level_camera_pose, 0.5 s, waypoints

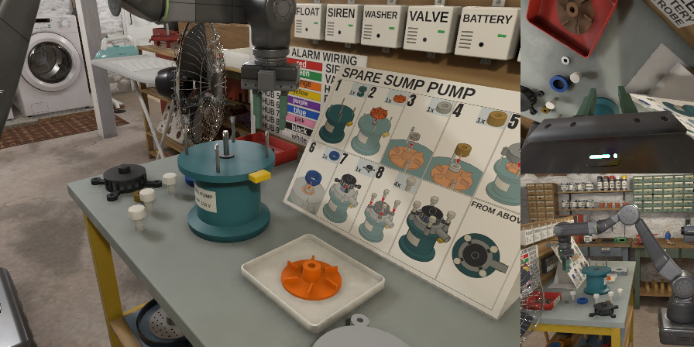R 19 250 820, 0 100 1, 97 0 -23, 40. Base. Camera 396, 0 41 91, 100 1 0
R505563455500600501597500477040 B500500500

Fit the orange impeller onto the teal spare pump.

R512547413500600500590500456040
